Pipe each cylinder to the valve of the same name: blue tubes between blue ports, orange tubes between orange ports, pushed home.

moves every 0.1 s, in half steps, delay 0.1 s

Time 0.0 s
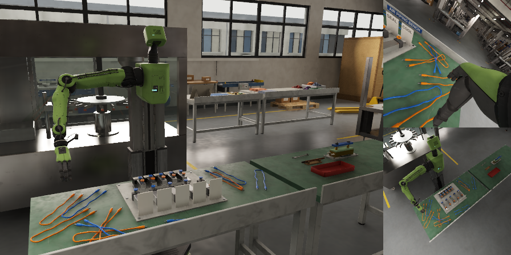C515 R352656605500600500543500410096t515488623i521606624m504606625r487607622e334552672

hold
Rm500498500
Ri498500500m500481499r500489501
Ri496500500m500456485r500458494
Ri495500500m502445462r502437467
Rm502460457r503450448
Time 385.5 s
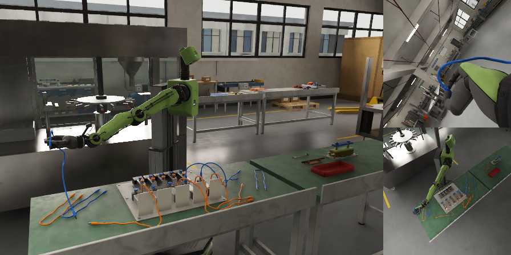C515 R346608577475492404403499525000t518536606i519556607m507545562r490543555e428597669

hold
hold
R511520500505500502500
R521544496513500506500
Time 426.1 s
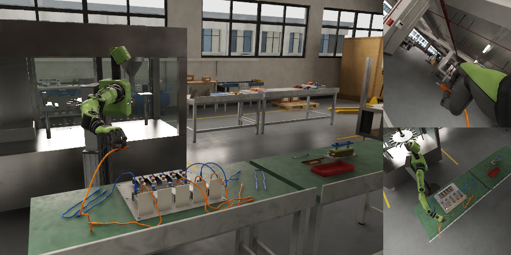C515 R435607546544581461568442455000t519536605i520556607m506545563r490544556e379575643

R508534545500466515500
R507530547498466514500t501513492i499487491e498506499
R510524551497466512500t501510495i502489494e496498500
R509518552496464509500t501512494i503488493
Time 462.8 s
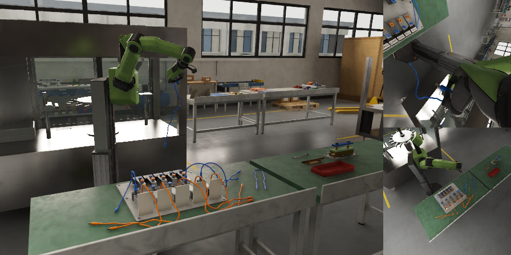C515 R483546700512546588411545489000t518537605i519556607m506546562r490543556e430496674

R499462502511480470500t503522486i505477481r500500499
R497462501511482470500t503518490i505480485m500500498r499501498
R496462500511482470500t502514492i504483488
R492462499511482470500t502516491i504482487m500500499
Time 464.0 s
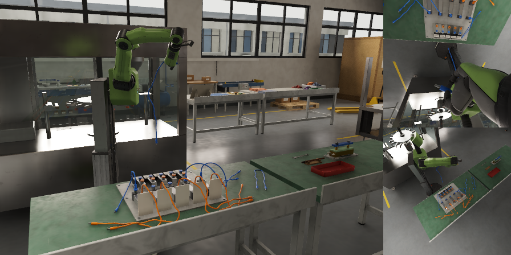C515 R478522698496520598468593480000t517537605i519556607m507546562r489543555e416493672

R483466490509484469500
R483468490509484469500
R481468489510484467500
R480468487510484467500
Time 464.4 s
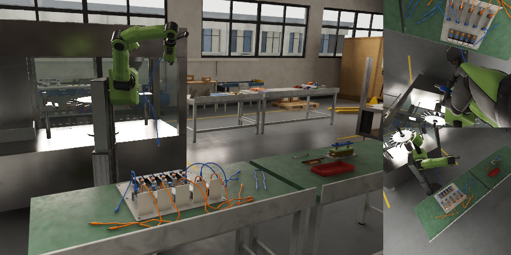C515 R474514696489515598494599485000t517537605i519556607m507546562r489543555e411494670

R478468486508484467500
R478470486508486467500
R476470485508486467500
R474470484508486467500
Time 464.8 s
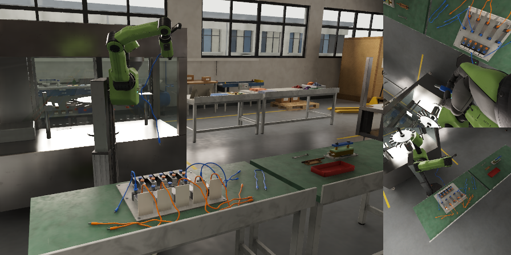C515 R469507693481512597522597492000t517537605i519556607m507546562r489543555e405496667

R472472483508486467500
R471472482508488467500
R469472482508488467500
R467474481508488467500
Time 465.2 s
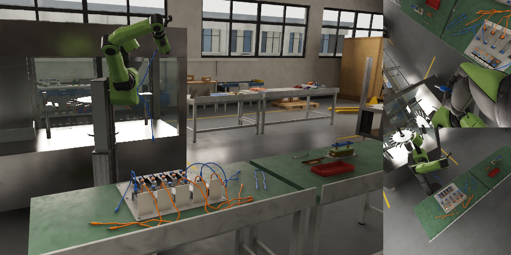C515 R462500689474513596549587502000t517537605i519556607m507546562r489543555e397501663

R467476481508488467500
R465476480508488467500
R465476480508490467500
R463476479509490465500
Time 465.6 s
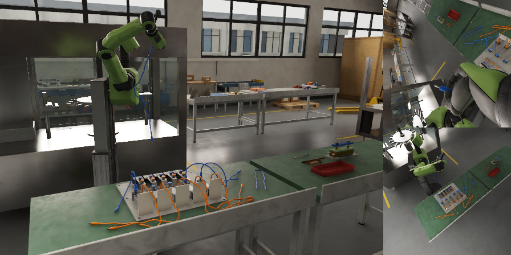C515 R455495685469514594567573511000t517537605i519556607m507546562r489543555e393505660

R463480479508490467500
R477488488504494480500
hold
hold
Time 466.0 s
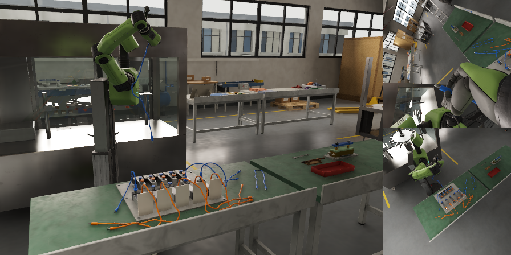C515 R449492681468516593580558518000t517537605i519556607m507546562r489543555e389511656

hold
hold
hold
R496500498
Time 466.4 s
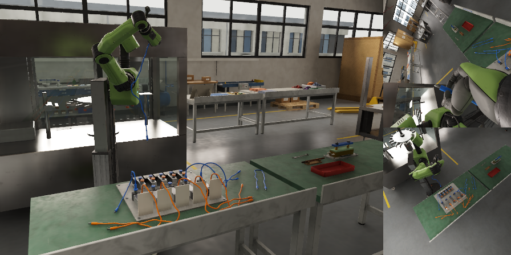C515 R449492681468516593579558518000t517537605i519556607m507546562r489543555e389511656

hold
R500498500
hold
hold
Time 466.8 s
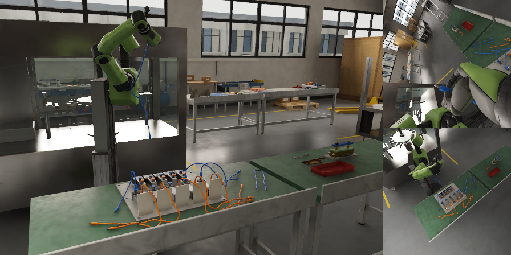C515 R449492681468516593579558518000t517537605i519556607m507546562r489543555e389511656

hold
hold
hold
hold
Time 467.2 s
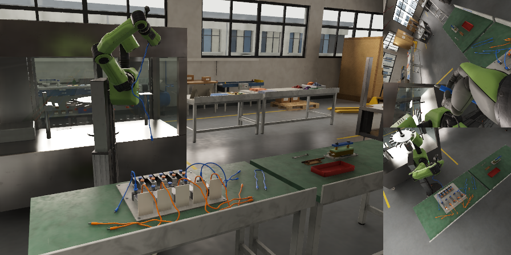C515 R449492681468516593579558518000t517537605i519556607m507546562r489543555e389511656

R482492492505496485500
R464484482507492470500
R455480473509492465500
R453482473512492464500
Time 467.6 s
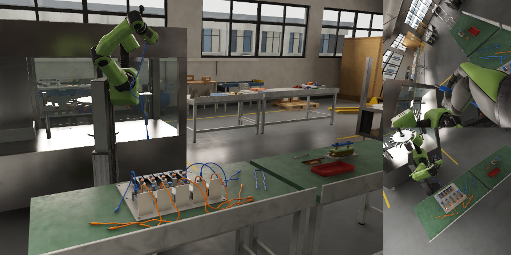C515 R444489678467518593586546522000t517537605i519556607m507546562r489543555e387514655

R454484475512492464500
R455486478511492465500
R453486477511492465500
R451488476511492465500t506525482
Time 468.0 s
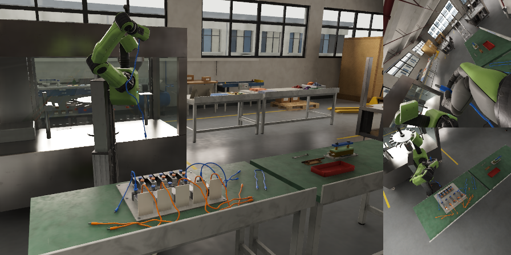C515 R434486672466519592594518530000t517537605i519556607m507546562r489543555e384523651

R448490475513492466500
R446490474513490466500
R446490474515490467500
R446492474515490467500t503522486i506477481
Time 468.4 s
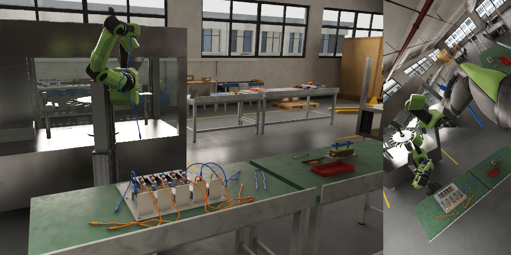C515 R422483666466519592593490536000t520537605i519556607m507546562r489543555e384533648

R444492473515490467500t502518490i505480485m500500499r500501499
R440494473516488468500t502514492i504483488
R436496471516486470500t502515492
R435496469516486470500t502518490i505481486r500500501
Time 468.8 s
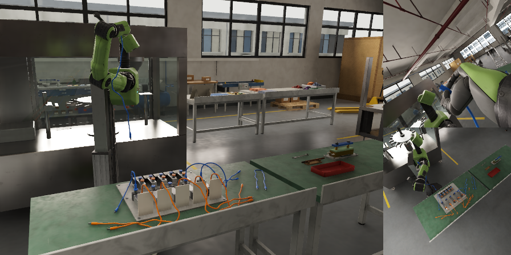C515 R409481660463517591584463541000t520536605i519556607m507546562r489544555e388542645

R432498470516484470500t502521487i505479483m500500501
R431500469515480472500t503524485i506477481
R429502468514478473500t503526482i507475478
R427504467513478475500
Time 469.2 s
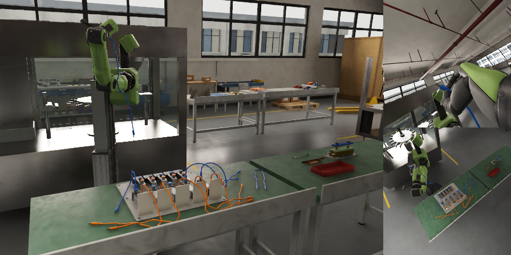C515 R391481652455516588565439545000t520537605i519556607m507546562r489544555e397547644

R425508467511476474500
R423510466509472475500t503525483
R423512466505472478500
R427514467503472479500
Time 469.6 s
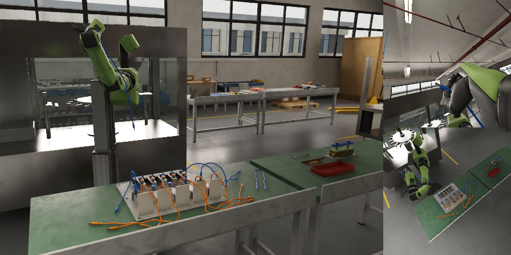C515 R374484644442520579544425550000t519537605i519556607m507546562r489544556e404545644

R431518469498472479500
R434518471495472482500
R440518473494476484500
R447518476493478486500
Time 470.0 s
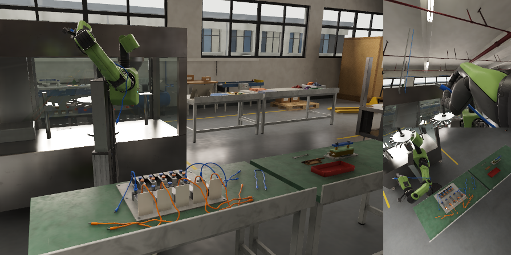C515 R359488637432531566522422559000t519537605i519556607m507546562r489544556e407538646

R454516480492482488500t502524484i506476479
R459514484493484490500t502520488i505479483m500500499r500500499
R466514487492488492500t501516491i504482486m500501498r500501498
R473512488492490494500t501512494i503485489
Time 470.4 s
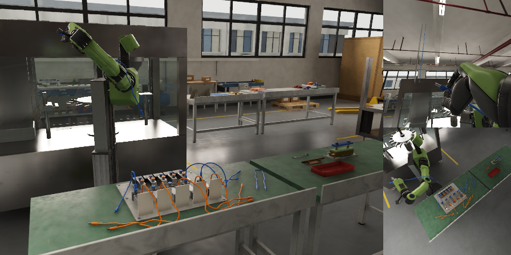C515 R350492633428539557510424564000t519537605i519556607m507546562r489544555e407534646

R480508491494492495500t501510495i503487490m500500499r501500500
R485506493495494496500m500499501r500500501
R490504498497496497500
hold
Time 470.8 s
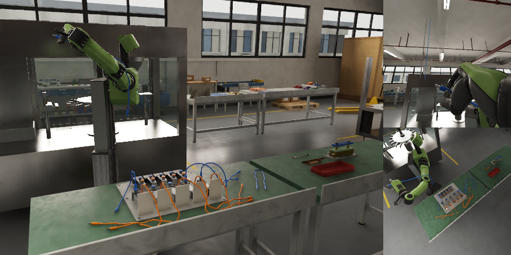C515 R346494631426544551504427568000t519536606i519556607m507546561r490544555e406531647

R498500499
hold
hold
hold
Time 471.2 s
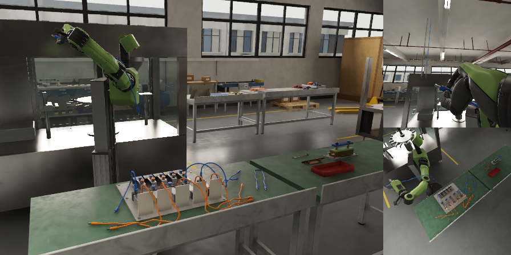C515 R345495631426544551503427568000t519535606i519556607m507545562r489544555e406530647

hold
hold
hold
hold
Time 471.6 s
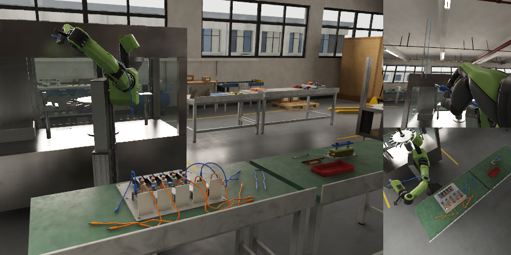C515 R345495631426544551503427568000t519535606i519556607m507545562r489544555e406530647

hold
hold
hold
hold
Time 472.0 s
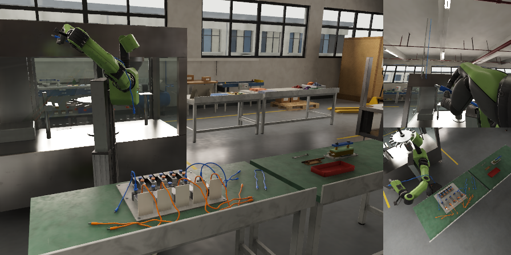C515 R345495631426544551503427568000t519535606i519556607m507545562r489544555e406530647

hold
hold
hold
hold
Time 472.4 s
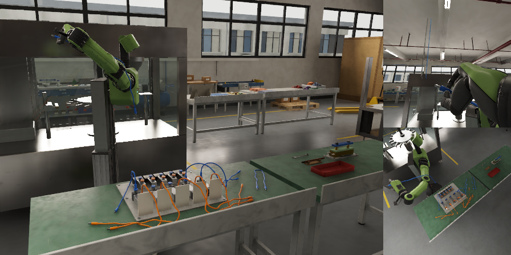C515 R345495631426544551503427568000t519535606i519556607m507545562r489544555e406530647

B502500500
B510500502
B523500504
B536500509
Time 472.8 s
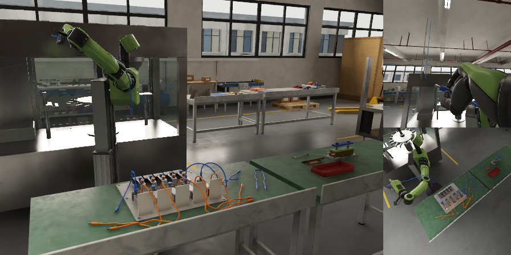C515 R346495631427544551503427568000t519535606i519556607m507545562r489544555e407530647

B547501513
B555501515
B560501513
B560502513
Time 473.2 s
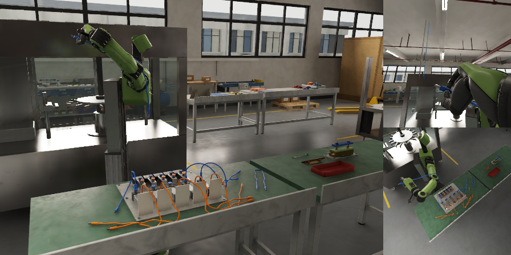C515 R373495630425544550502427568000t519535606i519556607m507545562r489544555e429530648

B557502512
B550501508
B541501505
B528501505
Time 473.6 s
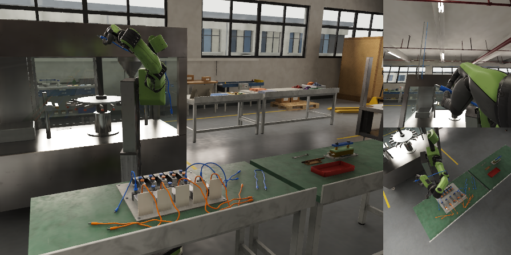C515 R404494630423544547500427568000t519535606i519556607m507545562r489544555e462530650

R488500501 B514501503
B507501496
B514501486
B528500474
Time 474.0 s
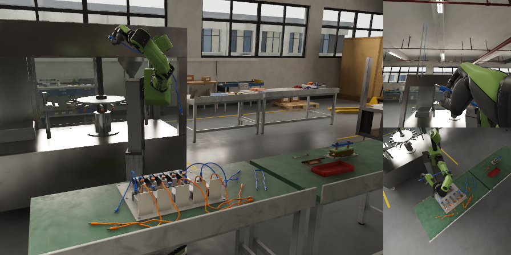C515 R407495630424544547500427568000t519535606i519556607m507545562r489544555e468530650

B541500464
R523498502 B551499457
B558498451
B560498449
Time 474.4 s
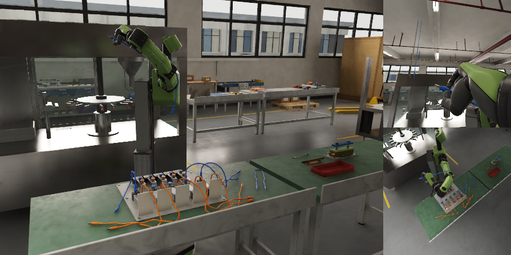C515 R413494635430544556509427568000t519535606i519556607m507545562r489544555e474530647

B559498451
B555498454
B547499460
B536499470
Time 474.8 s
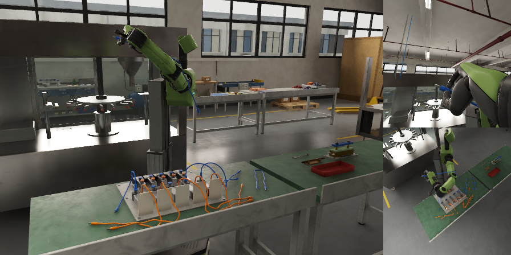C515 R418495639438544565518427566000t519535606i519556607m507545562r489544555e480530642

Rt501512495i503487492m500500501r500499500 B523500480
R489500504 B509500491
R488500503
hold
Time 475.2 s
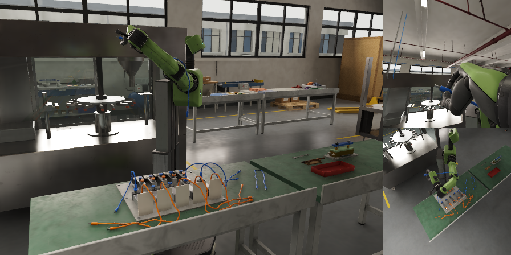C515 R419494640441544568520427565000t518535606i519556607m507545562r489543555e481530641

hold
hold
hold
hold
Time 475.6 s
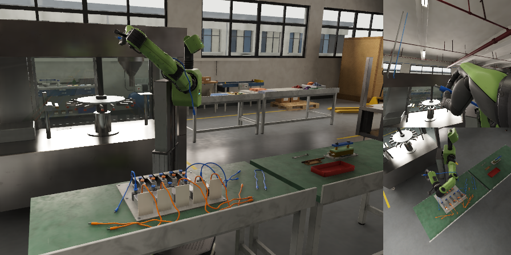C515 R419494640441544568520427565000t518535606i519556607m507545562r489543555e481530641

hold
hold
hold
hold
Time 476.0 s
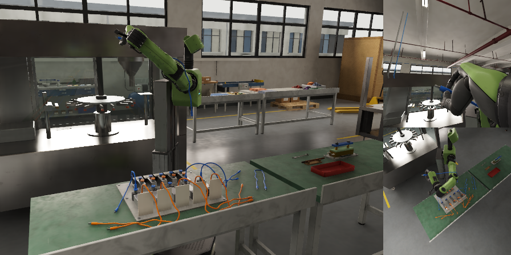C515 R418494640441544568520427565000t518535606i519556607m507545562r489543555e482530641

hold
hold
hold
hold
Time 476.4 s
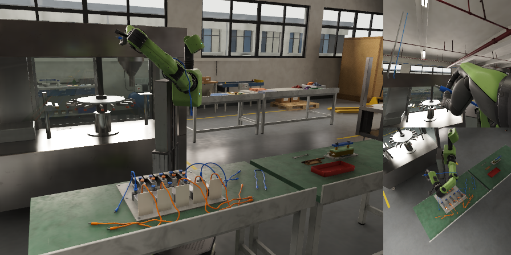C515 R419494640441544568520427565000t518535606i519556607m507545562r489543555e482530641

R513494515502508501500
R526490529504516502500
R531490534503520503500
R529492533503520503500
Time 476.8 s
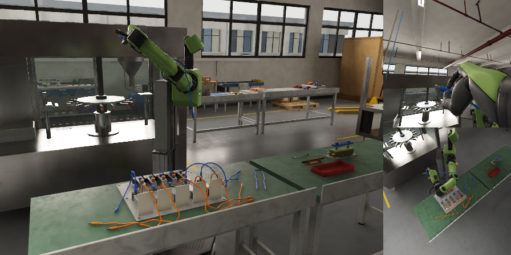C515 R423493644446542573526426562000t518535606i519556607m507545562r489543555e482532641

R527492532501520503500
R527492532501518503500
R530494531500518504500
R530496531500518504500
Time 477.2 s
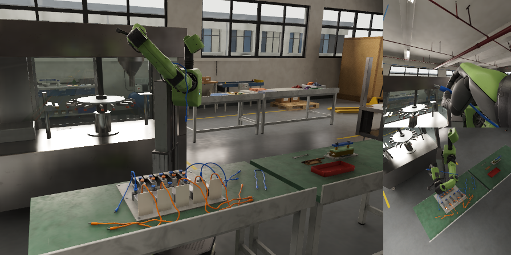C515 R430491652457540581537426557000t518535606i519556607m507545562r489543555e482538639

R529494528499518506500
R529496528499518506500
R527496527499518508500
R529496528499518508500
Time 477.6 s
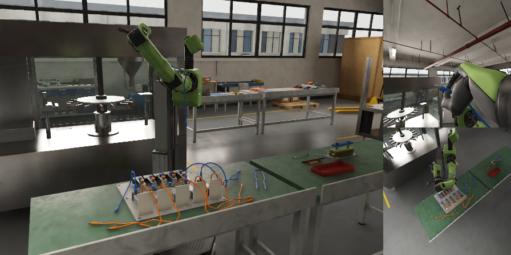C515 R437490658466539586548429552000t518535606i519556607m507545562r489543555e479542639

R542494538495524511500
R556494547493528516500
R560494551488528521500t502514493i503486490
R560496551488528523500t503517491i504484488
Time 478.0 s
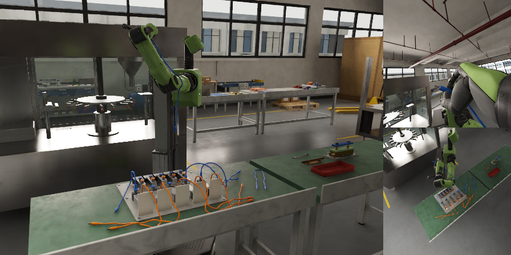C515 R448489667478541589565439545000t518536606i519556607m507545563r489543555e473547640

R558498546488526523500t503519489i504481486
R556498542489524526500t503522486i505479483
R554498541490522528500t504524484i506477481
R553500539489522530500t504526481i506475478
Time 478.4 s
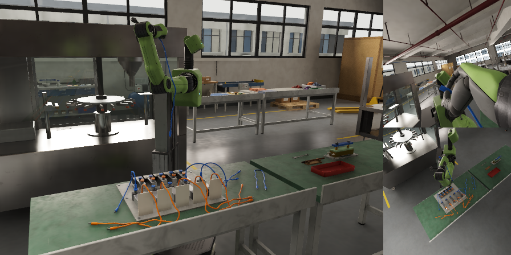C515 R460489675484545588581454537000t518536606i519556607m507545563r489543555e465548642

R550502535489520530500t504526482
R547502536491518531500
R544502533491518531500
R543502530492518532500t503522485i506477481
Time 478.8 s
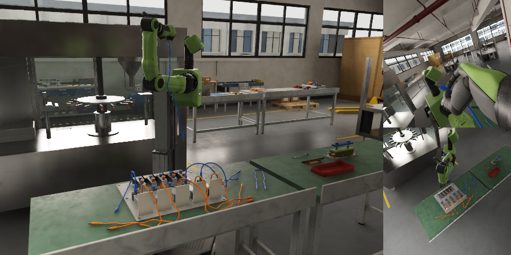C515 R472490684486548586595481526000t519537605i519556607m507545563r489543555e453544648

R542502530494516532500t502518489i504480485m500500498r500501499
R540502529494516532500t502514492i504484488m500501498r500501498
R538504528494516532500t501511495i503487491m500500499r500501499
R536504527496516533500
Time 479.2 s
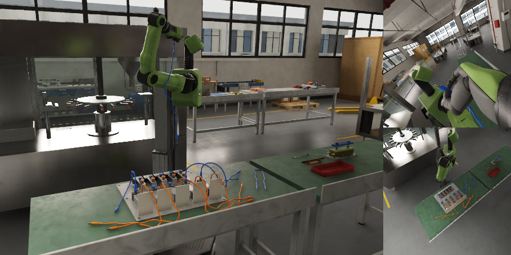C515 R481491690484548586599507515000t519536606i519556607m507546561r489544554e446537654

R532504525496516533500m500499501r500500501
R531506523496518533500
R531508523499518532500
R530508522499518532500
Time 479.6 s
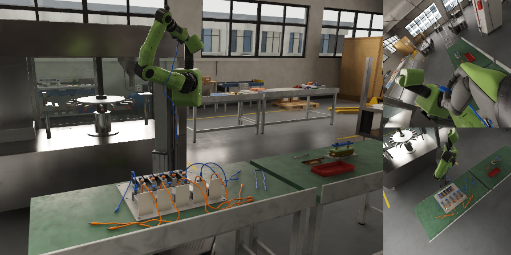C515 R488493695483546587595532502000t518536606i519556607m507545562r489544555e442530659

R529508519499518532500
R529508519500518530500
R527508519501518531500
R525510518501520531500
